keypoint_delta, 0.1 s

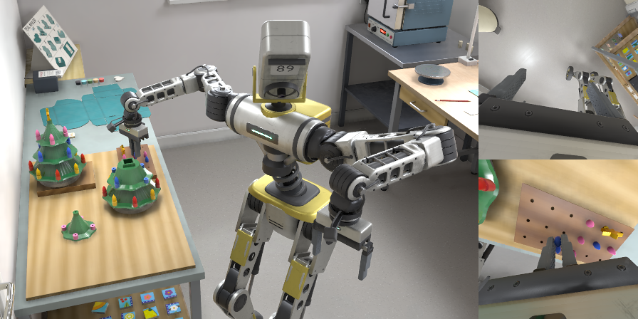R -384 1061 1824, 0 100 0, -76 0 65, 12. L 222 836 962, 0 100 0, -74 0 67, 110. Base. Camera 1942, 0 51 86, 100 0 0

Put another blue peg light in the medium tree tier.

R511468462494500507512500492 L500501500
